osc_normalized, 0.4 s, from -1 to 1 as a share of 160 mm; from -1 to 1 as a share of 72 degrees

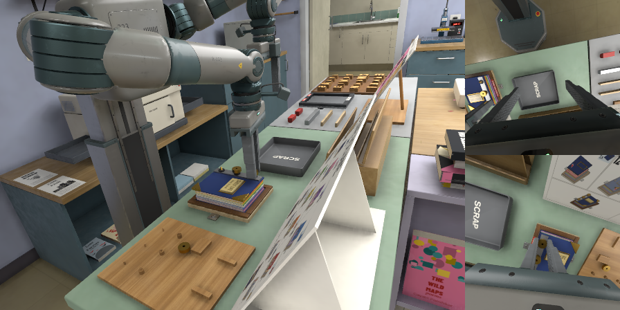R 541 -90 72, 0 0 -100, 21 -98 0, 22. L 459 167 191, 0 1 -100, 0 100 1, 121. Camera 891 -651 431, -53 73 -42, 83 54 -11

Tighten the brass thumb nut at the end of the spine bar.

[-0.005, 0.002, -0.001, -0.003, -0.006, -0.664, 1.00, 0.000, 0.000, 0.000, 0.000, 0.000, 0.000, -0.89]
